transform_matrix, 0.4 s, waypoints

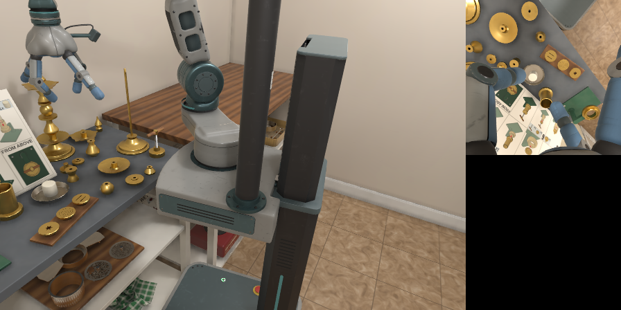R 448 104 291, -1 0 -100, 11 99 0, 53, tips 0 -45 158, 124 0 138, 0 27 158, -124 0 138. Base. Camera -184 729 579, 24 -84 -49, -95 -30 6
matrix: -0.994 0.110 -0.005 0.448 0.110 0.994 0.000 0.104 0.005 -0.001 -1.000 0.291; gripper: 0.053; thumb: 0.000 -0.045 0.158; index: 0.124 0.000 0.138; middle: 0.000 0.027 0.158; ring: -0.124 0.000 0.138
base: 0.000 0.000 0.000

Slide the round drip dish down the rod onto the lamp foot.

matrix: -0.817 0.572 -0.072 0.483 0.574 0.819 -0.012 0.051 0.052 -0.051 -0.997 0.266; thumb: 0.000 -0.045 0.157; middle: 0.000 0.026 0.158
base: 0.000 0.000 0.001
